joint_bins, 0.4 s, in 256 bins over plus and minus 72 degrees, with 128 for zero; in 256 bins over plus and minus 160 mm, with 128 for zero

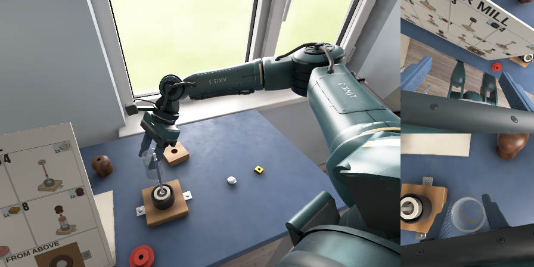R joints 95 47 -107 94 -61 58 -58, 485 -139 70, -4 51 -86, 100 6 0, 48. L joints 129 38 -99 103 -57 98 -115, 392 141 307, 0 0 -100, 0 -100 0, 110. Torso joints 410. Base. Head -35 40. Camera 99 -48 468, 63 -44 -64, -57 -82 0

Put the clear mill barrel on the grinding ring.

142 129 131 131 135 140 134 89 128 128 128 128 128 128 128 255 128 128 128 128 128 128
